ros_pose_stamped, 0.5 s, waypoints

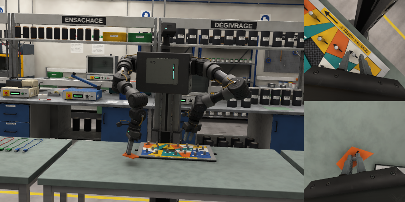R 601 -59 63, 11 -18 -98, -87 -49 -1, 13. L 213 203 66, -29 -27 -92, -68 73 0, 29. Base. Camera 2239 487 581, -96 -25 -14, -26 97 4
right_pose: {position: {x: 0.6007, y: -0.0593, z: 0.0630}, orientation: {x: 0.859, y: -0.500, z: 0.094, w: 0.051}}
right_gripper: {position: 0.0126}
left_pose: {position: {x: 0.2131, y: 0.2030, z: 0.0662}, orientation: {x: 0.359, y: -0.911, z: 0.075, w: 0.191}}
left_gripper: {position: 0.0285}
base: {forward: 0.0000, left: 0.0000, turn_left: 0.000}

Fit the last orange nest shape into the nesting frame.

right_pose: {position: {x: 0.5528, y: -0.0286, z: 0.0735}, orientation: {x: 0.971, y: -0.218, z: 0.102, w: 0.021}}
right_gripper: {position: 0.0003}
left_pose: {position: {x: 0.2496, y: 0.2485, z: 0.0685}, orientation: {x: 0.431, y: -0.886, z: 0.047, w: 0.165}}
